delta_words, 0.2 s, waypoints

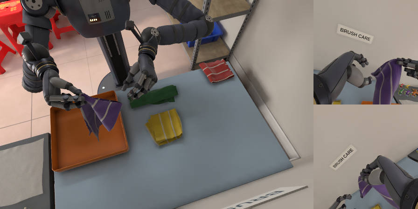R -228 445 246, 96 18 -24, -24 -1 -97, 0, tips 15 39 126, 25 49 125, 7 51 127, -10 43 56, -22 42 51. L -107 501 304, -62 40 -68, -56 39 73, 40, tips 15 -19 124, 24 -74 125, 7 -75 125, -10 -40 66, -21 -39 59. Base. Camera 847, -3 89 45, 100 3 0

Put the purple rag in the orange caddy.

R near 3 cw 2t502520493i496491496m499491494r500500500l500500500 L left 2 up 2 near 2 tipnear 1 ccw 1 tipright 1 open 1t500500500i500499500m500500500r500500500l500500499 B500500500
